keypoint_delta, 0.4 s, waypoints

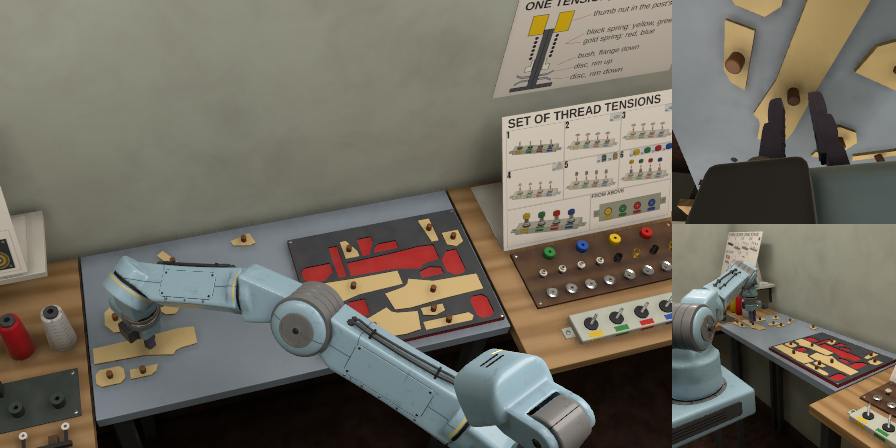R -291 1311 756, 0 100 0, -74 0 67, 21. Base. Camera 1343, 4 78 63, 100 -5 0

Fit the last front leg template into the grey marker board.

R498513502495500504504499495
